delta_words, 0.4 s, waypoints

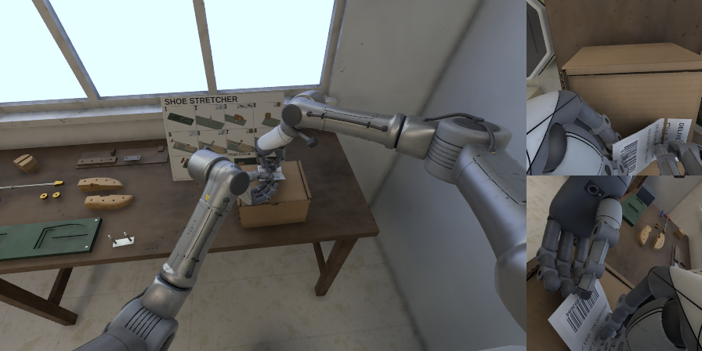R 27 602 557, 8 99 7, -99 9 -12, 0, tips 18 44 134, 25 57 135, 6 54 135, -11 55 132. L 19 580 490, 77 24 59, 8 -95 29, 0, tips 18 -47 133, 25 -62 135, 7 -57 135, -12 -57 131. Base. Head -7 49. Camera 753, 0 75 66, 100 0 0

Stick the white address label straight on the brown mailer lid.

R down 8 near 2 tipaway 1 open 1t500503499i500500500m500500500 L right 2 down 1 tipaway 0t500494498i498504499m500502499r500500500 B500499500
